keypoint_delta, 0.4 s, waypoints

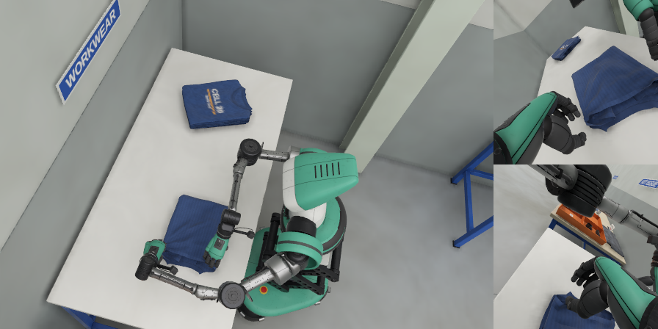R 85 1668 554, -2 100 -4, -41 -5 -91, 28, tips 15 25 124, 21 68 125, 4 69 125, -13 69 122, -28 71 110. L -153 1677 566, 2 100 8, -15 8 -99, 30, tips 15 -24 124, 21 -69 125, 4 -70 125, -13 -69 122, -27 -71 110. Base. Camera 2623, 10 85 52, 99 -12 0

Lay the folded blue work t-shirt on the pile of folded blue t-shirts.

R488493568522501527480500478t500484500i500516500m500515500r500516500l501513500 L501500500498501496500500505t500501500i500500500m500500500r500500500l500500500 B500500500
